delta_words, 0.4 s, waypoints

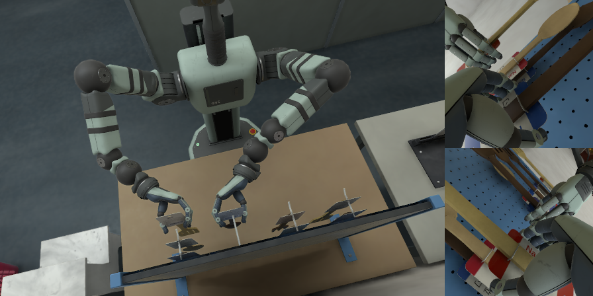R -175 730 106, 25 13 -96, 97 1 26, 45, tips 12 9 104, 18 70 105, 3 63 104, -10 66 102. L -26 728 118, 16 14 -98, 99 1 16, 44, tips 14 -11 104, 18 -70 105, 4 -64 104, -11 -67 102. Base. Camera 1044, -7 91 41, 100 7 0

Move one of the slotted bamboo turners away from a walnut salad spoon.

R right 1 away 1 close 15t501515499i500490499m500498500r500498501 L right 2 down 1 near 2 tipaway 0 close 14t499485499i500510500m500503500r501503500 B500500500
